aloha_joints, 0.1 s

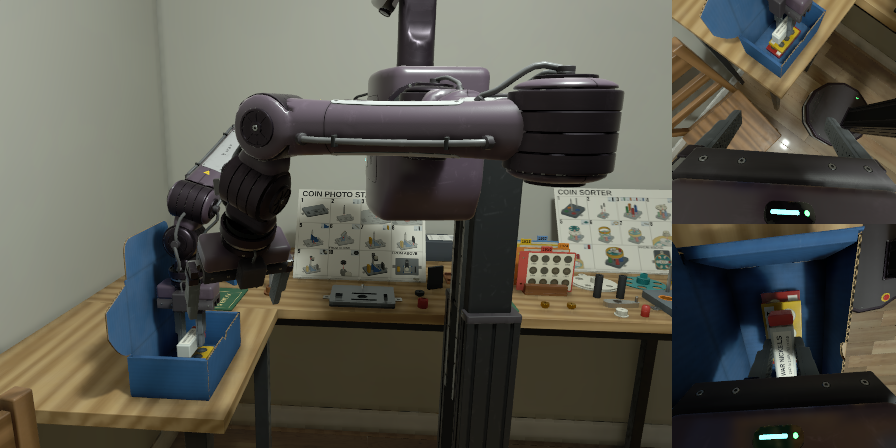R joints 91 -8 -126 66 -56 15 -94, 495 53 864, 0 0 -100, -99 13 0, 27. L joints 93 102 -93 129 -66 17 56, 364 304 1045, 21 -45 -87, -90 -43 0, 110. Torso joints 799. Base. Camera 256 959 1304, -5 -97 -22, -100 5 1
[1.624, 1.789, -1.632, 2.258, -1.144, 0.298, 0.972, 1.00, 1.595, -0.145, -2.206, 1.153, -0.981, 0.264, -1.643, 0.24, 0.799, 0.000, 0.000, 0.000]

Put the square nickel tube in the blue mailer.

[1.622, 1.789, -1.634, 2.259, -1.141, 0.297, 0.970, 1.00, 1.524, -0.144, -2.175, 1.093, -1.008, 0.217, -1.698, 0.16, 0.800, 0.000, 0.000, 0.000]
